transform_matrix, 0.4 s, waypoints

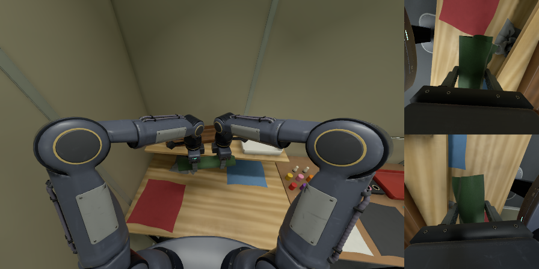R 451 -87 310, 0 0 -100, -99 -13 0, 60. L 436 36 310, 0 0 -100, 99 12 0, 60. Base. Head 0 42. Camera 58 0 836, 74 0 -67, 0 -100 0
right matrix: 0.129 -0.992 0.000 0.451 -0.992 -0.129 0.000 -0.087 0.000 0.000 -1.000 0.310; gripper: 0.060
left matrix: -0.124 0.992 0.000 0.436 0.992 0.124 0.000 0.036 0.000 0.000 -1.000 0.310; gripper: 0.060
base: 0.000 0.000 0.000
head: -0.001 0.735

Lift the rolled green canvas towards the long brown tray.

right matrix: 0.130 -0.991 0.000 0.450 -0.991 -0.130 0.000 -0.088 0.000 0.000 -1.000 0.310; gripper: 0.058
left matrix: -0.126 0.992 0.001 0.436 0.992 0.126 0.001 0.036 0.000 0.001 -1.000 0.310; gripper: 0.058
base: 0.001 0.002 0.001
head: -0.001 0.736
